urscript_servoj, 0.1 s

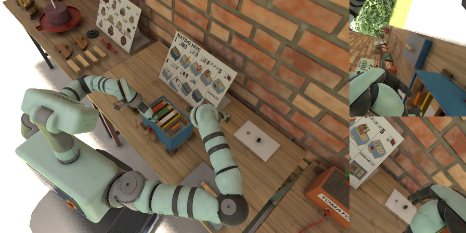R joints 103 98 -78 124 -133 95 -134, 474 -331 259, 0 -1 -100, 92 -38 1, 81, tips 13 -10 103, 18 89 104, 3 90 105. L joints 75 30 -45 119 95 -89 7, 399 -67 198, 41 -14 -90, 26 97 -4, 14, tips 13 -21 104, 13 -58 105, 6 -37 62. Torso joints 212. Base. Camera -13 -436 1071, 45 28 -85, 53 -85 0
servoj([1.8042, 1.7139, -1.3601, 2.1636, -2.3141, 1.6507, -2.3419]) # right
rq_move(0) # right
set_thumb([0.013, -0.010, 0.103]) # right
set_index([0.018, 0.089, 0.104]) # right
set_middle([0.003, 0.090, 0.105]) # right
servoj([1.3175, 0.5313, -0.7829, 2.0800, 1.6566, -1.5450, 0.1256]) # left
rq_move(211) # left
set_thumb([0.013, -0.021, 0.104]) # left
set_index([0.013, -0.058, 0.105]) # left
set_middle([0.006, -0.037, 0.062]) # left
set_torso([0.212])
set_base([0.000, 0.000, 0.0000])

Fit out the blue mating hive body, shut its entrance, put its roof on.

servoj([1.8128, 1.7122, -1.3567, 2.1747, -2.3193, 1.6671, -2.3384]) # right
servoj([1.3168, 0.5441, -0.7782, 2.0961, 1.6667, -1.5470, 0.1338]) # left
rq_move(209) # left
set_thumb([0.013, -0.020, 0.104]) # left
set_base([0.025, -0.041, 0.0016])
